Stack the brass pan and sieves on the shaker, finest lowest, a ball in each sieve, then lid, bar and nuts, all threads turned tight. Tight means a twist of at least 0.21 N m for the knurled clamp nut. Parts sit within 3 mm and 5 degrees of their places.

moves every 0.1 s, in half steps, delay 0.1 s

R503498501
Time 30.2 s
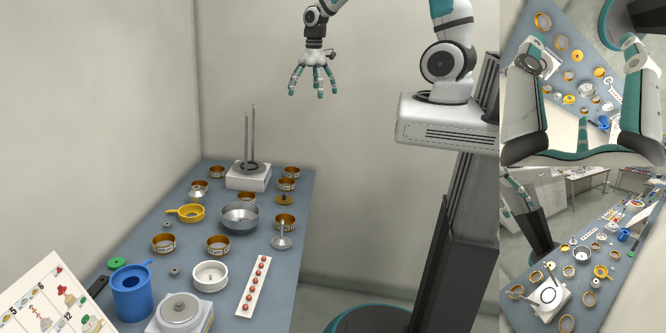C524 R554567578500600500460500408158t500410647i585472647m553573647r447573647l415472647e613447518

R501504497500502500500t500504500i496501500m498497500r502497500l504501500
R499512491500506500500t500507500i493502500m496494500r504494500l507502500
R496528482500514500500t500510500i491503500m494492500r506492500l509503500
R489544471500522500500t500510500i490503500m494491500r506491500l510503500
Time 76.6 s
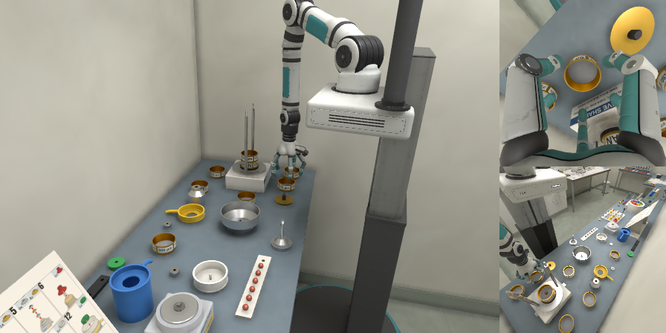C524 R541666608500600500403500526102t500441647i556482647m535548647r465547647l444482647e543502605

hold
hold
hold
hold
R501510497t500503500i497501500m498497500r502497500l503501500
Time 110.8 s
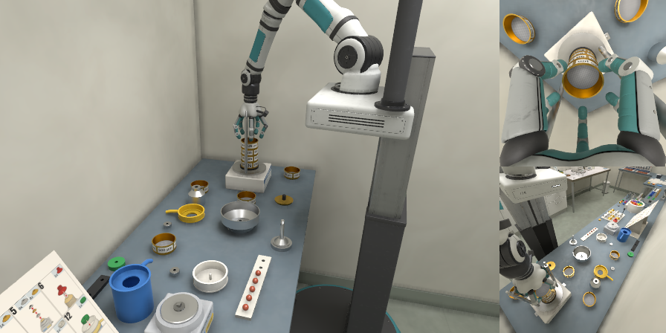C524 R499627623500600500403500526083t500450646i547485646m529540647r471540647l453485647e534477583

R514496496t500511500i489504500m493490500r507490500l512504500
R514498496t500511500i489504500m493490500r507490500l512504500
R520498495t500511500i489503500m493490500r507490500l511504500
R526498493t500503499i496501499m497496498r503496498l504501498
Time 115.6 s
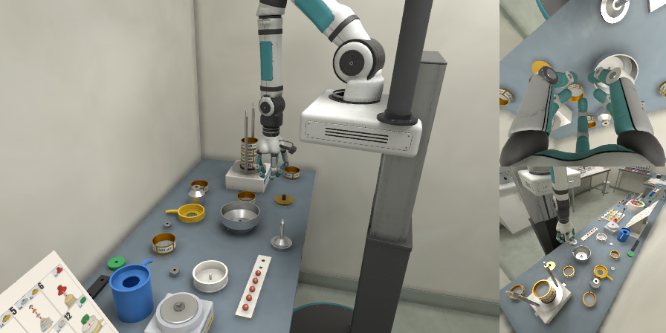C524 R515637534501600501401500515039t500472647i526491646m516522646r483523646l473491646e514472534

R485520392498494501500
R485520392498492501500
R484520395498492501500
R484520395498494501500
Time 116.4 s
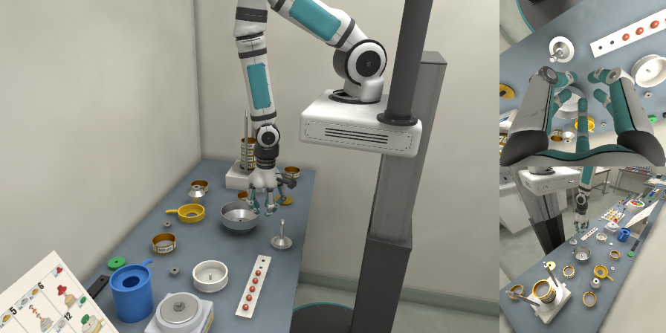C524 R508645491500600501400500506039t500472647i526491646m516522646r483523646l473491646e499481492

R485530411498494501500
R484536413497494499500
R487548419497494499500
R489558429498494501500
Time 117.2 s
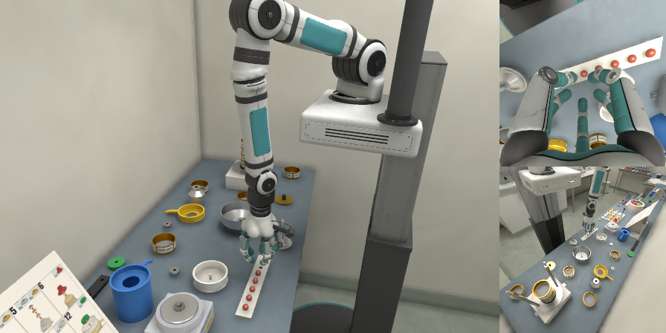C524 R503669461500600501400500499039t500472647i526491646m516522646r483523646l473491646e498504458

R501514502
R501504502
hold
hold
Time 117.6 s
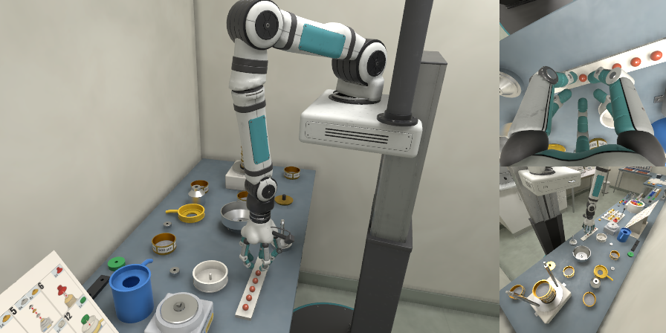C524 R503671461500600500400500499039t500472647i526491646m516522646r483523646l473491646e498506458

hold
hold
hold
R502498503
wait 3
R503506501t500504500i497501500m498498500r502498500l503501500
R501516502t500505500i496502500m497497500r503496500l504502500
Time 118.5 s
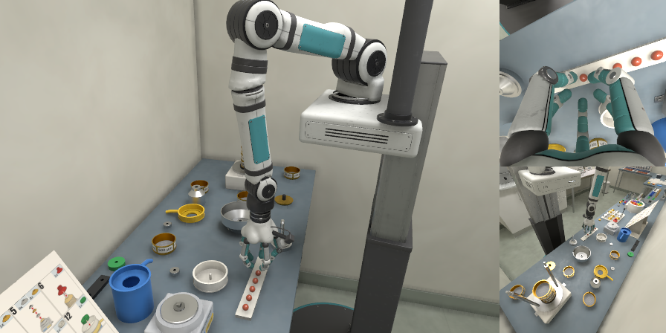C524 R503671461500600500400500499039t500472647i526491646m516522646r483523646l473491646e497506458

R500530500t500505500i496502500
R500538500t500505500i496502500m497496500r503496500l504502500
R500534500t500505500i495501500m498496500r503496500l505501500
R501522502t500505500i495501500m498496500r503496500
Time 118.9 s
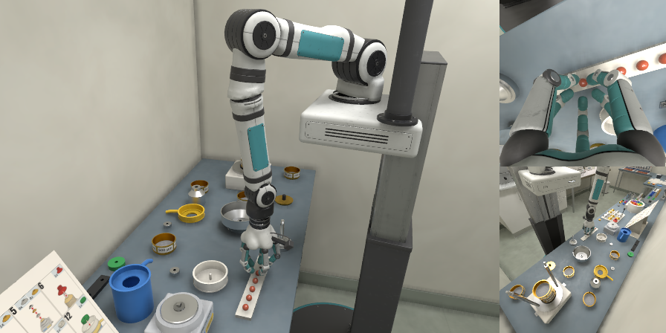C524 R503678461500600500400500499029t500478647i522493647m513519646r487519646l478493647e496514457

R502510503t500505500i495501500m497496500r503496500l505501500
R501502502t500505500i495502500m497496500r503496500l505502500
Rt500505500i495502500m497496500r503496500l505502500
Rt500506500i495502500m497496500r503496500l505502500
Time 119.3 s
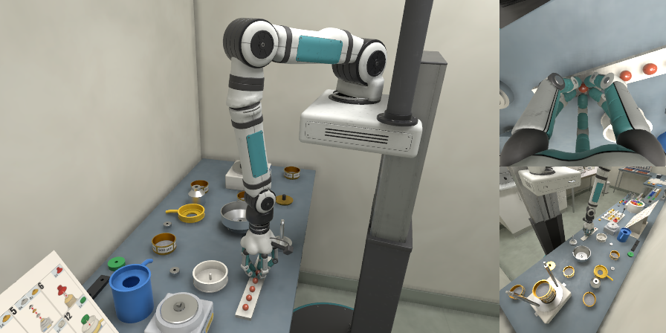C524 R503680461500600500400500499018t500484647i516495647m510514647r490514647l483494647e495516457

Rt500500499i499500500m497496500r503496500l505502500
Ri500500499m500500499r503495500l505502500
Rm500500499r500499499
Rt500507498i493503497m497495497r503496497l505501497
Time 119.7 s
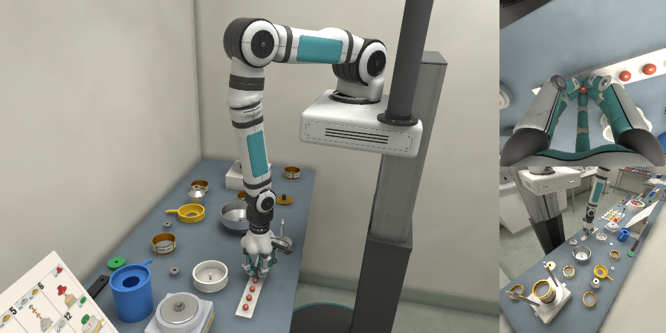C524 R503680461500600500400500499014t500484647i515495647m509512647r492511648l486496648e495516457

Rt500509498i490503496m495493497r504495496l506502496
Rt500507498i492503497m496494497r503496497l505502496
R500498500
R501488502r504495497
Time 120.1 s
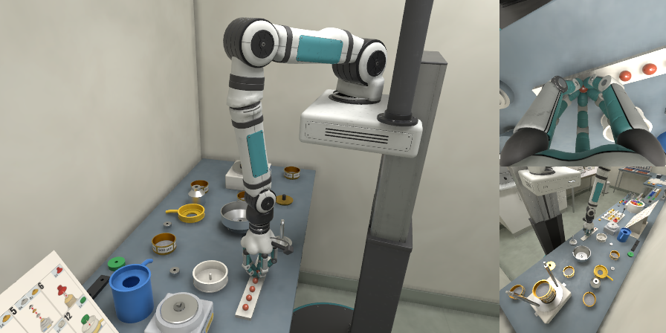C524 R503680461500600500400500499012t500487647i514496647m508512647r492511647l488496647e496516457

R501474502t500506497i492502496m496493497l506502497
R504448507m496493496l505501497
R507426515
R507412531500502500500
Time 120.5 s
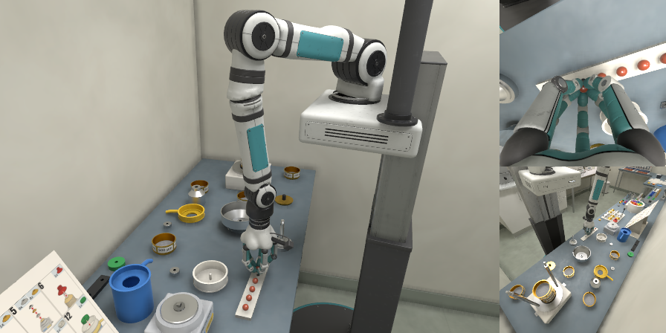C524 R503674461500600500400500499012t500487647i514496647m508512647r492511647l488496646e496510458

R509408546
R514414562500502500500r503496497l504501498
R517428577500504500500m498497498
R518444586500504500500t500500501i501500501m501501501r500500501l498500501
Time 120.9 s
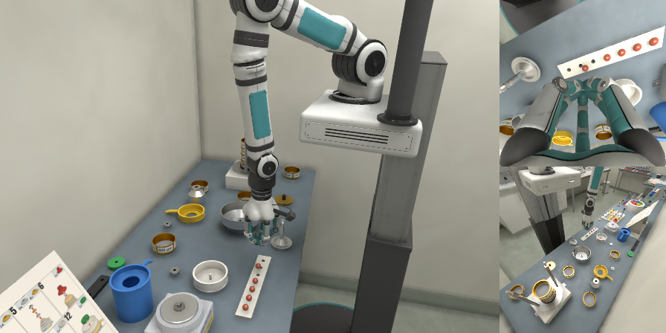C524 R504655470500600500400500500006t500489646i511497646m507509645r494509646l490497645e499491468

R512470558t500504500i497501501m499498501r501498501l502501501
R506492522502502499500t500504500r502497501l502501501
Rt500506500i495501500m497496501r503496500l504501501
Rt500506499i492502501m496495499r505494501l505501499
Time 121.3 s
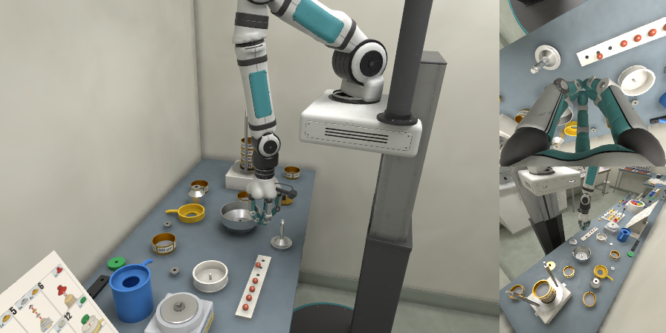C524 R507648483500600499400500503007t500490647i511497648m507510647r493510648l489497647e499484481

Ri492502501m495493502r505493501l508502502
Rt500506497i491502498m495492499r505492498l508502499
Rt500507496i492502494m495493495r505493494l507502496
R501500497500502500500t500499498i500500495m501501497r500500495l500499495
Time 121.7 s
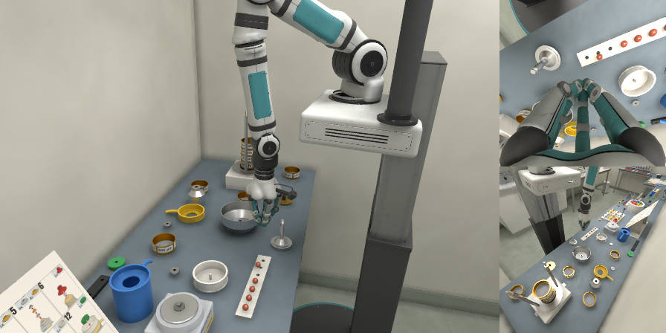C524 R507648482500600500400500503005t500490649i510497651m506509652r494509652l490497651e499484480

R500500493500504500500t500486500i513496498m507510496r492511498l489496497
R500502488500506500500t500482498i520494499m511516498r488517499l482494499
R497506483500508500500t500486499i514495498m509513498r491512498l485495499
R495510477500512500500t500492498m506508498l490497499
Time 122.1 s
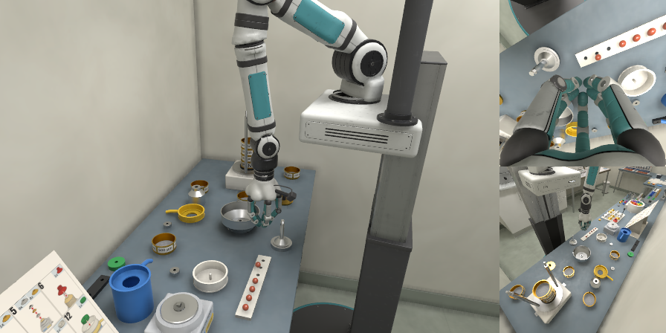C524 R506649481500600500400500506021t500480648i518494648m510514648r489515648l483495647e499484479

R494518471498516501500
R492530468498518501500t500498500
R493538469500518500500i501500500
R494546475500514500500
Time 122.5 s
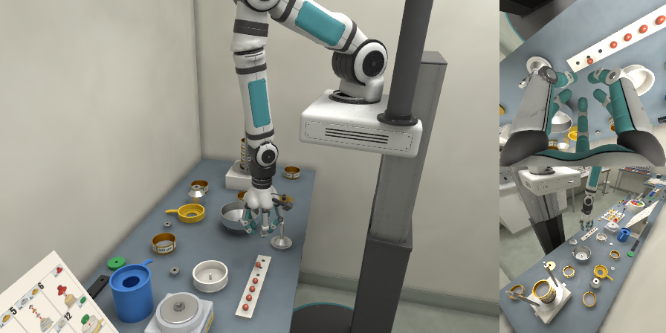C524 R504654474500600500402500518039t500472646i526491647m516522646r484522646l473491647e498491471

R496550482500510500500
R498550489498506501500
R501544494
R502534499
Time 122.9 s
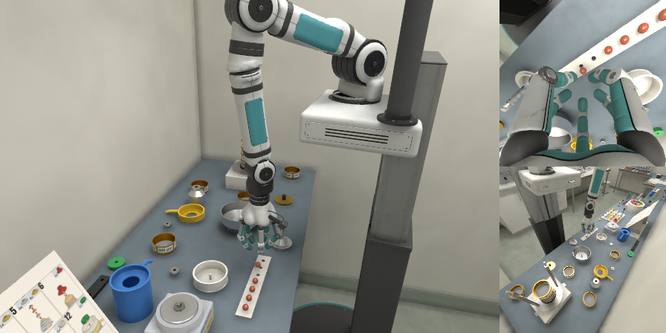C524 R503665470500600500403500525039t500472647i526492647m516522646r484522646l473491647e495502467

R503526501500502500500
R503516501
R503508501
hold
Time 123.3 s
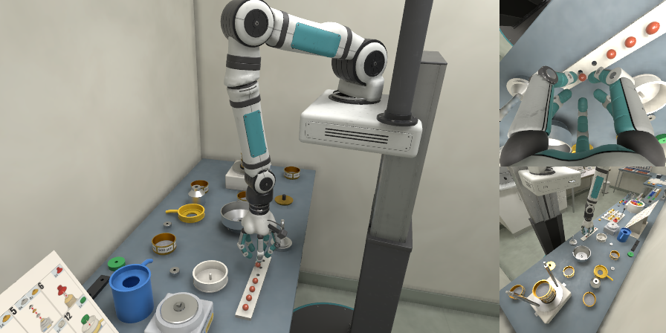C524 R503670470500600500403500526039t500472647i526492647m516522646r484522646l473491647e493507466

R501500502
hold
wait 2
R503506501t500503500i498501500m499499500r501498500l502501500
R501516502t500505500i495501500m498497500r503496500l505501500
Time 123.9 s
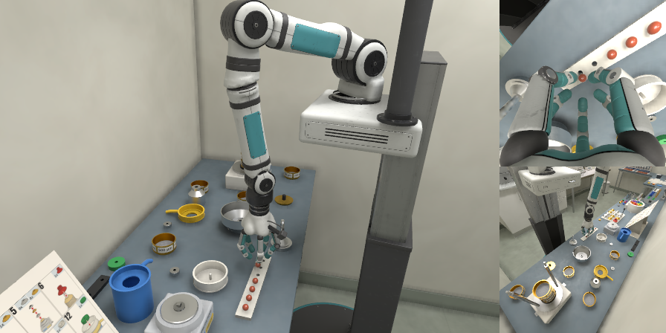C524 R503671470500600500403500526039t500472647i526492647m516522646r484522646l473491647e493507466

R501530502501498502500t500505500
R501540502t500505500i495501500m498497500r503496500l505501500
R501534502t500505500i495502500m498497500r503496500l505502500
R501522502t500505500i495502500m498497500r503496500l505502500
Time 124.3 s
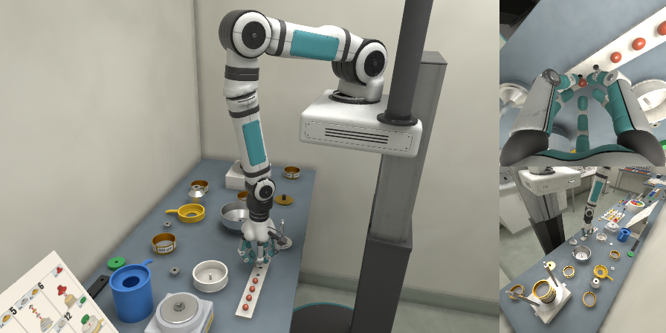C524 R503677470500600500403500525031t500477647i522493647m514520646r487519647l478492647e492513465

R501510502t500505500i495502500m498497500r503496500l505502500
Rt500505500i495502500m497497501r503496500l505502500
Rt500505500i495502500m497497501r503496500l505502500
Rt500505500i494502500m497496500r503496500l505502500
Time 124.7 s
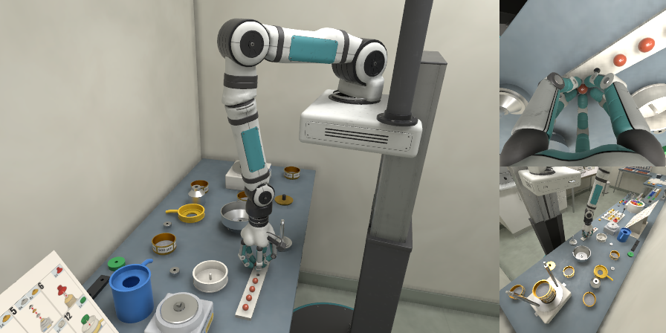C524 R502680470500600500403500525019t500484647i516495647m512516647r490514647l484495647e491516465

Ri494502500m497495500r501499500l506502500
Rt500500499i499500499m497495499l501500499
R503500501t500502499i496501498m499498499r502497498l503501498
Rt500506497i491503495m496495496r505492496l508502496
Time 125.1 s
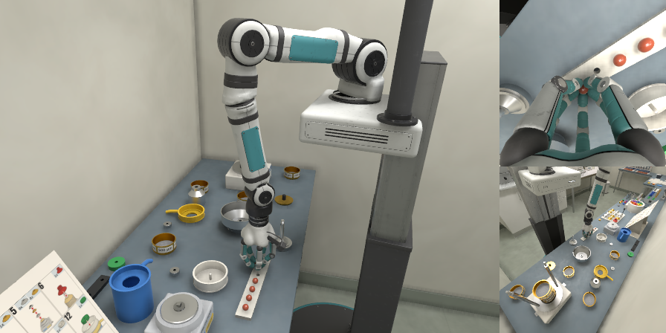C524 R502680470500600500403500525016t500485647i515495648m509513648r490513648l486496648e491516465

Rt500507497i490503495l509503496
Rm496495496
R503498501r505493496
R501488502
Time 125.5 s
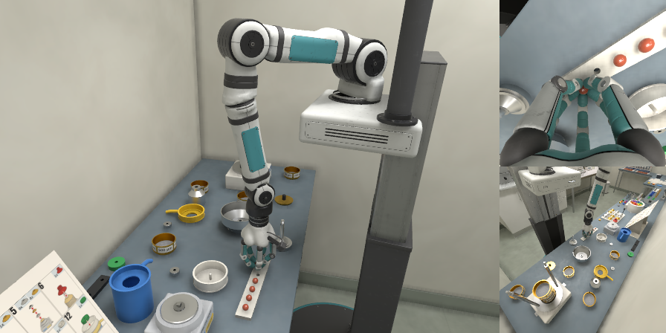C524 R503680470500600500403500525014t500487647i514496648m509513647r491513648l487496647e491516465

R502472503
R502446508
R506424513
R508410528
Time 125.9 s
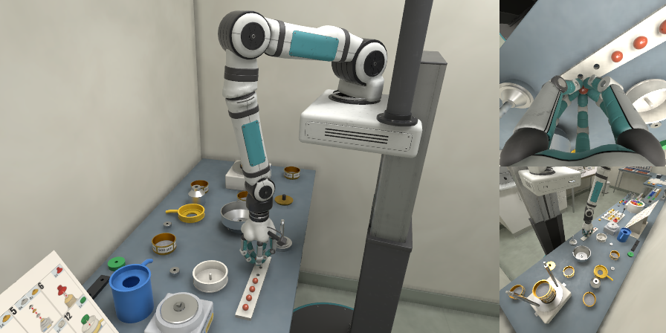C524 R503672471499600500403499525014t500487647i514496648m509513646r491513648l487496647e493506467

R511406545
R514414564
R518426578
R521442591
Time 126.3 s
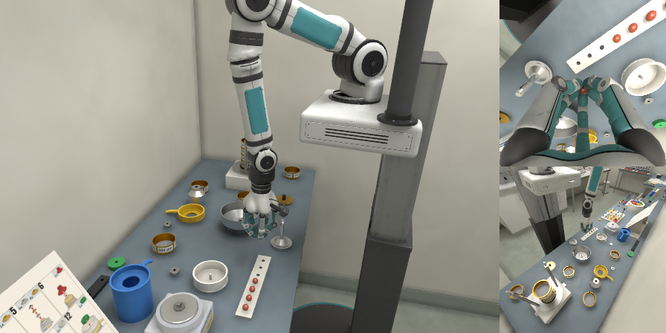C524 R504655480499600500403499525014t500487647i514496648m509513646r491513648l487496647e496491477

R522456597
R523468601
R523476606
R524480607
